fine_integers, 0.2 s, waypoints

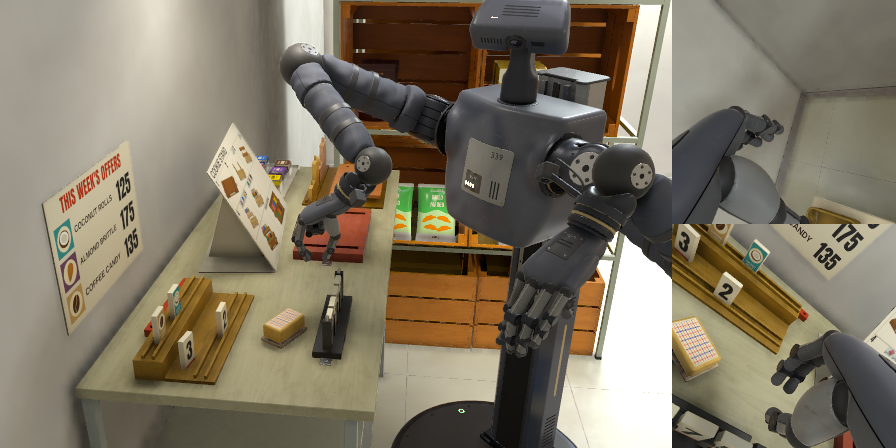R 443 -137 128, 1 -3 -100, 76 -65 3, 21, tips 15 29 124, 24 65 125, 6 65 125, -10 42 59, -22 41 54. L 452 428 267, 0 0 -100, -100 0 0, 96, tips 15 12 123, 21 -106 124, 4 -106 125, -13 -107 122, -28 -104 102. Camera 1085 906 752, -50 -76 -41, -83 55 0
44277,-13670,12836,28222,12933,-43,2123,1471,2871,12367,2397,6502,12471,618,6486,12472,-966,4183,5860,-2213,4072,5350,45243,42823,26725,22210,-22208,20,9600,1503,1197,12309,2111,-10565,12424,395,-10619,12530,-1256,-10691,12154,-2816,-10438,10222

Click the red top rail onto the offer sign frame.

47684,-17692,13452,28178,12932,-65,2525,1472,2579,12467,2396,6790,12571,618,6814,12582,-969,4088,6220,-2109,3959,5626,45332,42695,26733,22202,-22220,2,9600,1503,1197,12309,2111,-10565,12424,395,-10619,12530,-1256,-10691,12154,-2816,-10438,10222
